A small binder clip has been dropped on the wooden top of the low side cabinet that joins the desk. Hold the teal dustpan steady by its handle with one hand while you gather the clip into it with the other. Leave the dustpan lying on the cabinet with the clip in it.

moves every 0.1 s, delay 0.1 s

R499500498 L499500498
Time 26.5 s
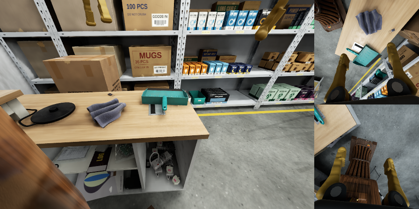C533 R555500292500600500574500433100e587436223 L453489355500600500426501567100e468402286

R499502499 L499502499
R499509499e499518507 L499509499e507517512
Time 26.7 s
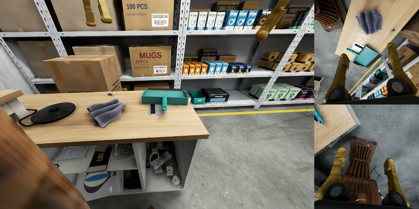C533 R555500292500600500574500433100e587436222 L453489355500600500426500567100e468402286

R499518499e499527507 L499518499e507526512
R499525498e499534507 L499524499e507533511
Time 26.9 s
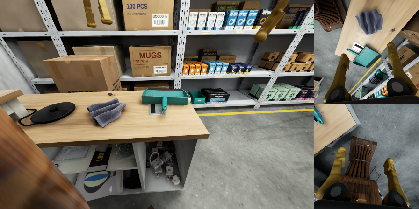C533 R555502292500600500574500433100e587437223 L453491355500600500426500567100e468402286

R499524499e499534506 L499524499e507534510
R499518499e499528506 L499518499e507528510
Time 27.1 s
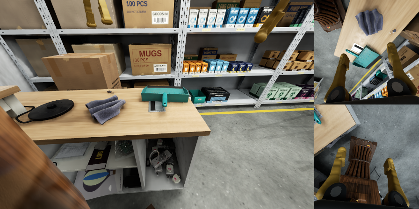C533 R559507297500600500575500433100e590441228 L456496360500600500425500566100e471407290

Re499519506
hold
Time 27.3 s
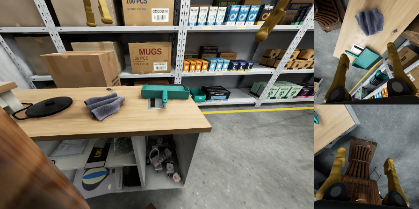C532 R555503295500600500575500433100e587439225 L453492357500600500425500566100e468405288

hold
hold
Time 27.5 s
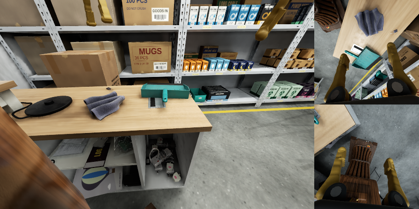C532 R555502295500600500575500433100e587438225 L453491357500600500425500566100e468404288

hold
R494504503503499501500 L496506503501504501500
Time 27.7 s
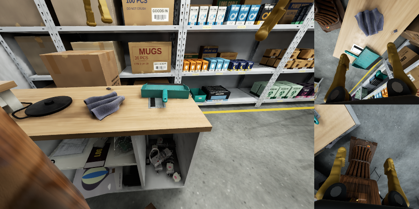C532 R555503295500600500575500433100e587438225 L453491357500600500425500566100e468404288

R488510509506498502500 L492513509502509502500
R478520519511495504500 L486526519502518505500
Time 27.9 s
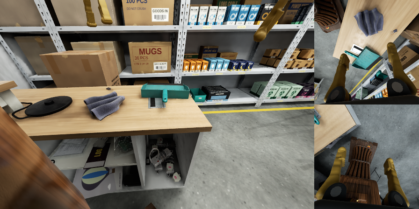C532 R554503295499600502575502434100e587439226 L452492358500600500427500568100e467405288

R471528527515494506500 L482535528503524507500
R466533532517493507500 L480542533503528508500
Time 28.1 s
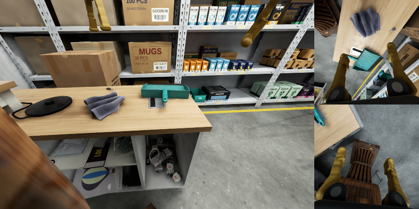C532 R551507299497600508577507436100e587440227 L450497362497600501435497576100e466406291

R465535533519492507460 L478544534503530509460
R464535534520492507460 L478545534503531509460
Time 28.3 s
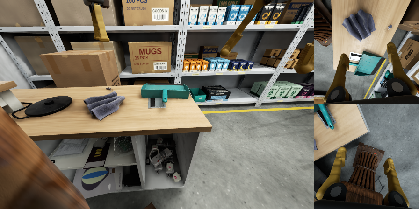C532 R545513305492598517579517441100e587444229 L447504367493600504448493585100e464409298

R464535533520492507460 L477545535502531510460
R463534534520492506468 L478544535502530511460e501543545
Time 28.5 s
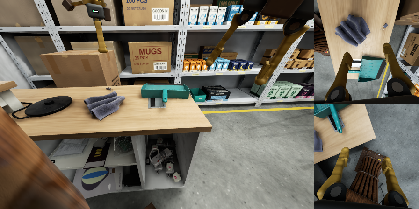C532 R539519311487595528581526447078e586448232 L443512373488599507466490593073e461413305

R463534534521493506500 L478544535501530511473e503547543
R463534534521493505500 L478544534500530512500
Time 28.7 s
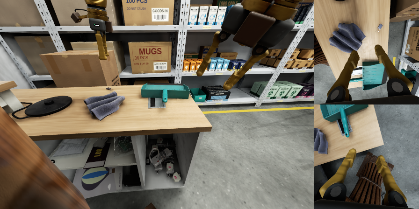C532 R533525317482591538582535454055e585453235 L439520380483598510483488598038e460418311

R464534533521493505500 L477545534499530512500
R465535533521494504500 L477546533499530512500
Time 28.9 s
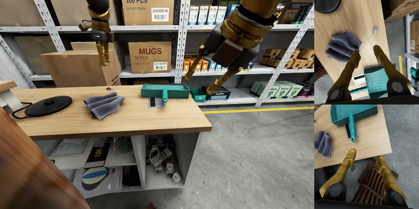C532 R526532324477583550582544465055e582460240 L435530387477597513506488599036e458428320

R466535533521494504500 L477546532498529512500
R467534532521494504500 L478545529497528513500
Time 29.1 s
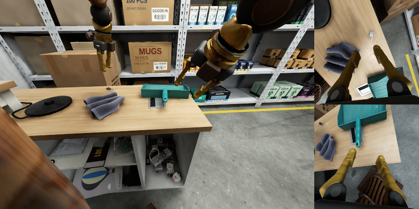C532 R521537329474578557582549471055e580463242 L432536392474595515520490597036e458432323

R471531531519495503500 L479542525497526512500
R478525524515496502500 L484534518498521510500
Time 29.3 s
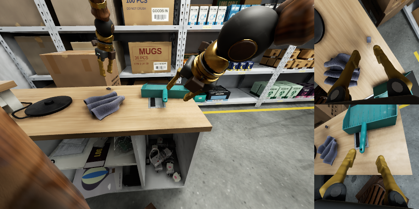C532 R516542335470570564582553480055e577472245 L429544397470594517536494593036e456440328

R486517517511498501500 L488524510499515507500
R492509508507499501500 L493513504
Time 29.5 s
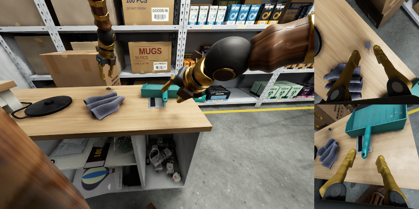C532 R512547340468564569582556487055e574481246 L426550400467592520548498588036e455447331

R497504502
hold
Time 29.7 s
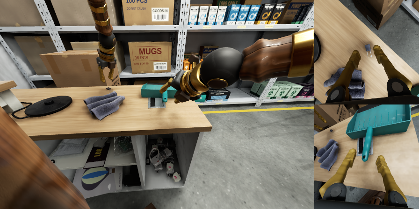C532 R511548342467561572581557489055e573487246 L425552401466591521552500586036e455450332

hold
L499498498500500500500
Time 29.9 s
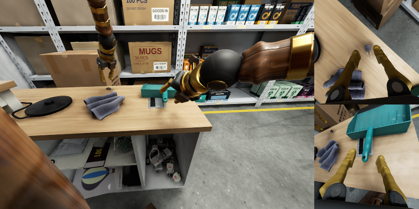C532 R511548342467561572581557490055e573487246 L425552401466591521552500586036e455450332

hold
hold
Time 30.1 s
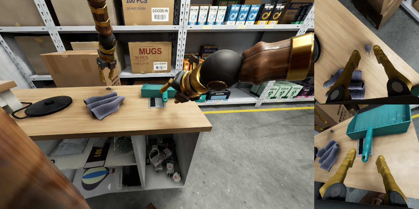C532 R511548342467561572581557489055e573487246 L425552401466591521552500586036e455450332

hold
R498500496 L499498498
